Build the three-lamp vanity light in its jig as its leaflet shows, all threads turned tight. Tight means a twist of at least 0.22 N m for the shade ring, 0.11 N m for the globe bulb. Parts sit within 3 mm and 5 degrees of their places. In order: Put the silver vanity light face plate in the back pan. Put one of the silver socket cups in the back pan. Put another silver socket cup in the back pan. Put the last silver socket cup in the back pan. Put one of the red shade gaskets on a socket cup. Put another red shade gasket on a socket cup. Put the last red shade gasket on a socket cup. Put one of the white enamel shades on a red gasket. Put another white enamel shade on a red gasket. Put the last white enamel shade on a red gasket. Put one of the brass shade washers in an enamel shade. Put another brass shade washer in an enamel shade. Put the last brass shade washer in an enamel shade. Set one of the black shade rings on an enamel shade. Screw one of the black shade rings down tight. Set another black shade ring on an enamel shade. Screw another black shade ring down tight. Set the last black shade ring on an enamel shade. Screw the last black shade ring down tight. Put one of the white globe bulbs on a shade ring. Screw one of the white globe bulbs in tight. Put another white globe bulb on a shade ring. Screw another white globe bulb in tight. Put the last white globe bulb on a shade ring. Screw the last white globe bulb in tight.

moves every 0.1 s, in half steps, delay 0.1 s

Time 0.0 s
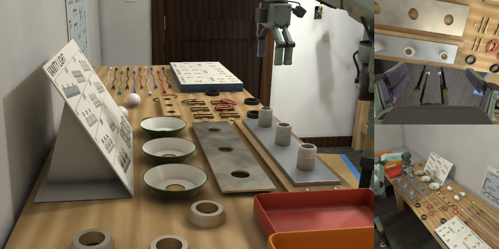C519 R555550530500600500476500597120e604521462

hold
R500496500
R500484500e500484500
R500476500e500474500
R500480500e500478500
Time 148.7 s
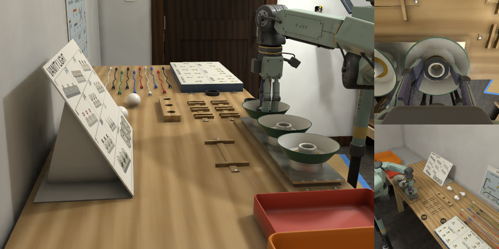C519 R556584539500600501479499598062e609531466

R500500500500378500500e506494500
R500500500500378500500e503496500
R500500500500380500500e503500497
R500500500500378500500e500508494
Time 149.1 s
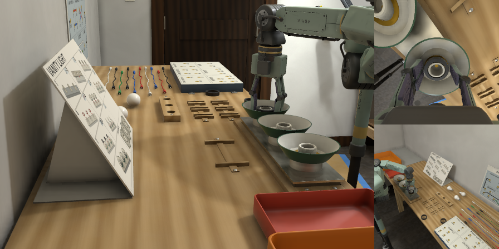C519 R556584539500600500411500545062e612526468

R500500500501380499500e497508497
R500500500501378499500e503498500
R500500500500378500500e503498500
R500500500500380500500e499504499
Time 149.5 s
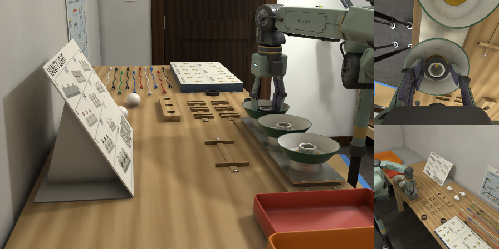C519 R556584539500600501409500458062e612526467

R500500500500378500500e500498500
R500500500500376500500e500498500
R500500500500376500500e499504499
R500500500501378499500e497508497
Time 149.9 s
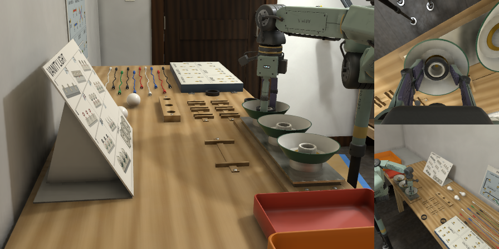C519 R556584539499600500476500403062e612526467

R500500500501380499500e503498500
R500500500500378500500e503494503
R500500500500378500500e500502500
R500500500501390499500e491514497
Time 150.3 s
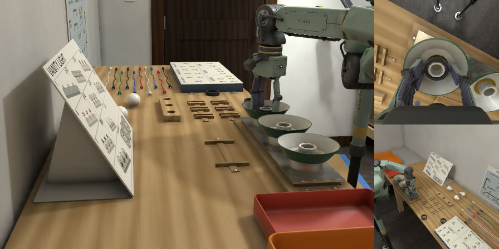C519 R556584539499600500562501421062e612526467

R500500500501412499485e493512496
R500500500500488500500
R500500500499564501500
R500502500499606501500e470562488
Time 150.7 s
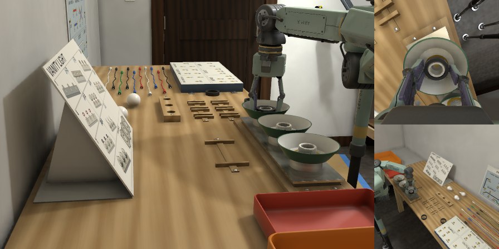C519 R556584539500600501593501463054e611529467

R500502500500620500500e470560491
R500502500500624500500e484532496
R499502501500622500500e497502500
R499502501500620500490e504494498
